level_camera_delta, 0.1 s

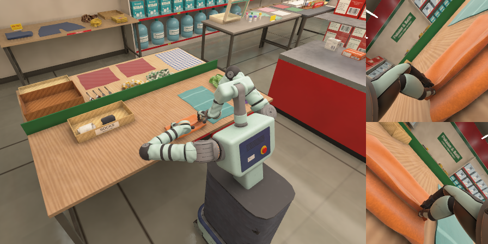R 123 1030 1259, -14 97 20, -56 -24 79, 0, tips 13 30 105, 18 42 105, 4 44 106. L -60 1029 1128, -15 97 20, 57 25 -79, 0, tips 13 -29 105, 18 -42 105, 5 -42 106. Base. Camera 1814, 0 64 77, 100 0 0

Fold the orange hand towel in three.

R501500500500500500499t504534482i497478488m500487492 L500500500499500499499t504468483i498521489m499511493 B500500500
